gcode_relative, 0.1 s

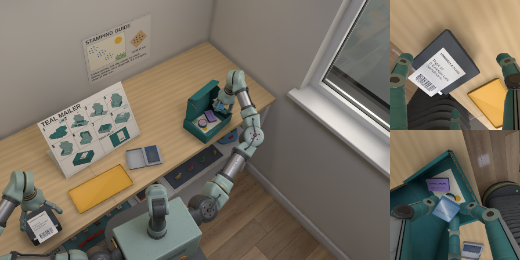R 468 -596 1010, 13 6 -99, -75 66 -6, 30, tips 0 -38 149, 12 8 146, -14 7 147. L 370 342 975, 0 0 -100, 100 0 0, 142, tips 0 82 147, 71 -41 147, -71 -41 147. Base. Camera -384 247 2360, 47 -39 -79, -52 -85 11

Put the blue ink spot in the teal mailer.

T1 G91 G1 X4.0 Y-1.3 Z-3.4 A0.0 B0.0 C0.0 S15.0
